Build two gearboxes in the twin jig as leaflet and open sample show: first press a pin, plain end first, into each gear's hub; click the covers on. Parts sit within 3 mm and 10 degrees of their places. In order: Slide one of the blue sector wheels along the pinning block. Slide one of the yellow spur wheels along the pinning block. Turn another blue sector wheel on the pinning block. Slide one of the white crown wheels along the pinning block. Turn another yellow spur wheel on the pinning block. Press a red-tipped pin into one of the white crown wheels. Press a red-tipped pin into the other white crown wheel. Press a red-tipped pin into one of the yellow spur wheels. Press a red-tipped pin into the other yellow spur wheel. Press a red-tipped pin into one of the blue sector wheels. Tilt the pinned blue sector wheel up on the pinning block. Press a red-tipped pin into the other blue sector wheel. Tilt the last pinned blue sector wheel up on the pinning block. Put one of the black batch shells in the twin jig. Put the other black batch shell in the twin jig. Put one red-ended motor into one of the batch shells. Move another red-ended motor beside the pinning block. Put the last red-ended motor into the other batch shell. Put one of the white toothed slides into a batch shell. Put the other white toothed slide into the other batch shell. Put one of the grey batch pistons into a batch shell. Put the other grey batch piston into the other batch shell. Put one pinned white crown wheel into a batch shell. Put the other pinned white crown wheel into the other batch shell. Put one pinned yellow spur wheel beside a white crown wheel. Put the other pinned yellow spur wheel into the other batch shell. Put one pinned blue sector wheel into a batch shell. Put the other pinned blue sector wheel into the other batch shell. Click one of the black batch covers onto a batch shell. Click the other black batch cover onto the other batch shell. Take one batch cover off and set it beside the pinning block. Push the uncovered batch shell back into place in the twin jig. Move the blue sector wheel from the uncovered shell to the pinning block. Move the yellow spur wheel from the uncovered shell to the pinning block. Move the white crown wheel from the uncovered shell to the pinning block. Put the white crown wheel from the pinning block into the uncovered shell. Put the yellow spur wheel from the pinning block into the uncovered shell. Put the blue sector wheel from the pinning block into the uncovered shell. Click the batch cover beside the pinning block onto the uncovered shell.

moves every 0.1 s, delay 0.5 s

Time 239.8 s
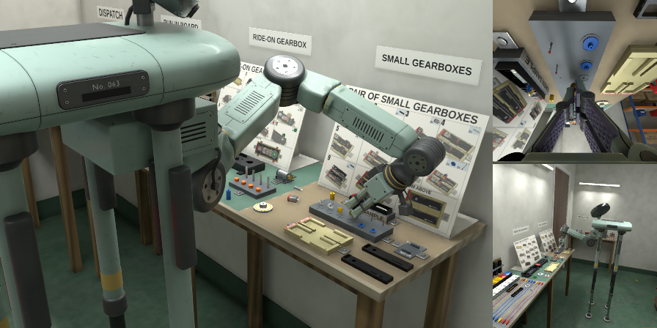C522 R567645535453569555424500435000e525570545

hold
hold
hold
R502496498496500496495
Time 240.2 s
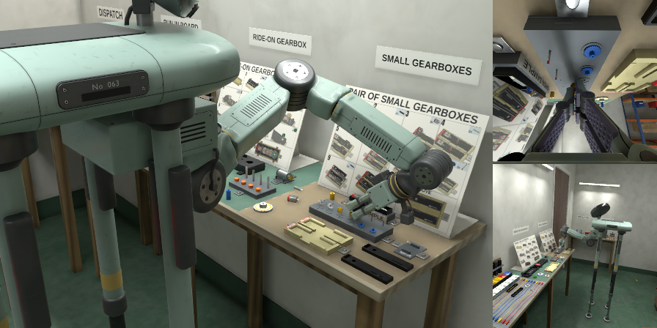C522 R567646535452567557424500435005e526570545

R505491496491500493500
R505488497487500489500
R503490500485500487500
R502491503484500486500
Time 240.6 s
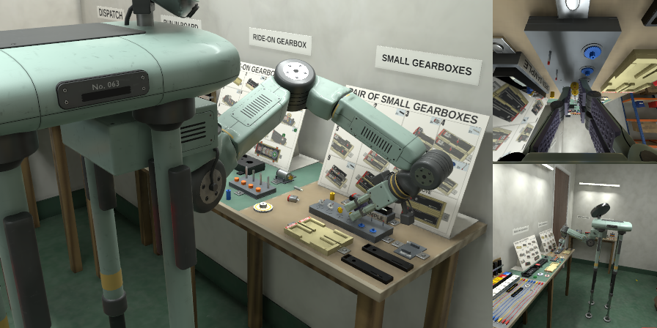C522 R567646535452567557424500435014e525570545

R503491503483500486500
R504492504483500486500
R504493505483500487500
R504495507484500487500
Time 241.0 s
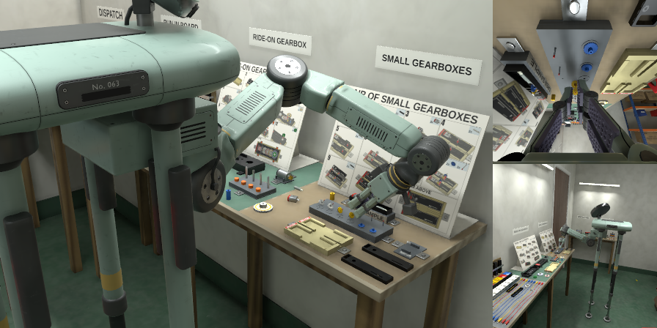C522 R568643534460579547424500435008e516567550

R504497508484500486500
R504501506485500487500e467525518
R503505504487500490500e474524514
R502505502492500494500
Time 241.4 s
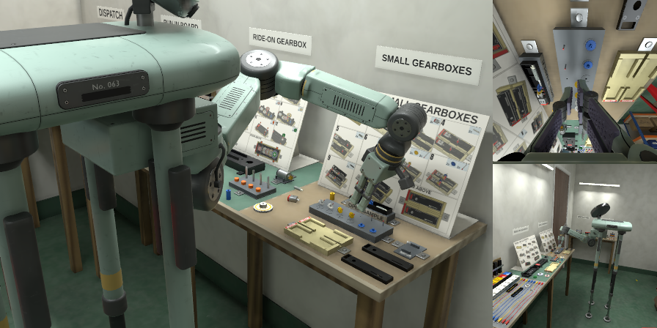C522 R569639535478594526424500435008e500568558

hold
hold
hold
hold
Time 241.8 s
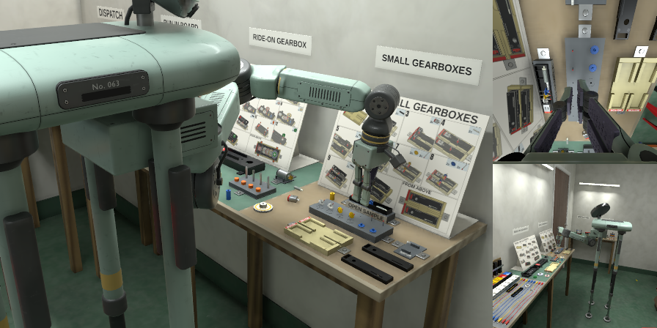C522 R571638538497600504424500435008e487576565

hold
R506508493
R512515486
R510516488
